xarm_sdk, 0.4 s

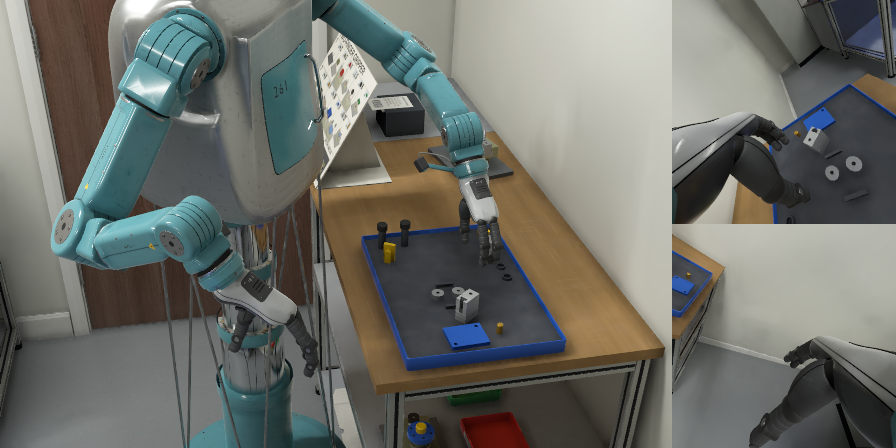R 287 -482 1093, 0 0 -100, 100 0 0, 96, tips 15 -12 123, 21 106 124, 4 106 125. L 465 56 983, 1 0 -100, -69 73 0, 66, tips 15 -6 125, 24 -87 126, 6 -87 125. Base. Camera 714 -1342 1888, -31 80 -52, 94 35 -1
right.set_servo_cartesian([287.2, -482.1, 1093.3, 180.0, 0.0, 90.0])
right.set_gripper_position(850)
right.move_thumb(15.0, -12.0, 123.1)
right.move_index(21.2, 105.6, 124.3)
right.move_middle(4.0, 106.3, 125.3)
left.set_servo_cartesian([464.9, 56.1, 983.0, -179.7, 0.3, -136.6])
left.set_gripper_position(582)
left.move_thumb(15.1, -6.5, 124.6)
left.move_index(24.2, -87.0, 125.6)
left.move_middle(6.5, -87.3, 125.1)
base.move(0.0, 0.0, 0.0)

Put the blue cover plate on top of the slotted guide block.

right.set_servo_cartesian([286.7, -482.1, 1093.3, 180.0, 0.0, 90.0])
left.set_servo_cartesian([464.4, 56.2, 983.3, -179.8, 0.3, -136.5])
left.set_gripper_position(583)
left.move_thumb(14.9, -6.0, 124.6)
left.move_index(24.2, -87.2, 125.6)
left.move_middle(6.4, -87.5, 125.1)
base.move(18.6, -47.7, -9.2)
